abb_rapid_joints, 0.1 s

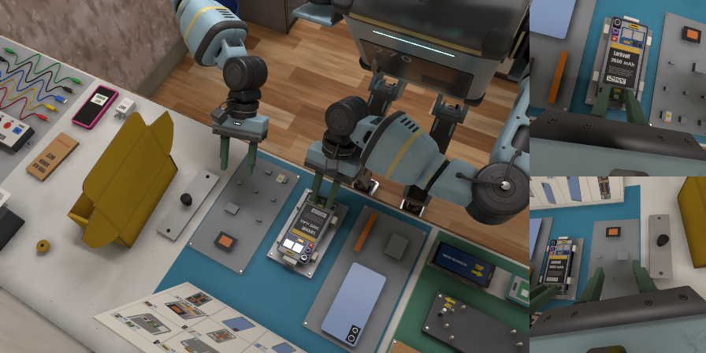R joints 143 62 -120 132 -124 57 68, 515 -242 961, 63 15 -76, 22 -97 0, 50. L joints 107 5 -88 108 -133 100 98, 472 -53 898, 53 0 -85, 0 -100 0, 27. Torso joints 392. Base. Camera 882 154 1836, -37 -33 -87, -50 86 -11
T_ROB_R: MoveAbsJ [143.2,62.2,-119.6,131.5,-123.9,56.7,68.5], vmax, fine, tool0;
T_ROB_R: g_MoveTo 49.6;
T_ROB_L: MoveAbsJ [106.7,5.4,-88.3,107.7,-132.6,99.6,97.9], vmax, fine, tool0;
T_ROB_L: g_MoveTo 27.4;
Set_torso [392.0];
Set_base [0.0,0.0,0.0];

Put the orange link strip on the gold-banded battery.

T_ROB_L: MoveAbsJ [107.2,5.6,-87.6,107.3,-132.0,99.6,97.1], vmax, fine, tool0;
Set_base [-0.1,-0.1,0.0];
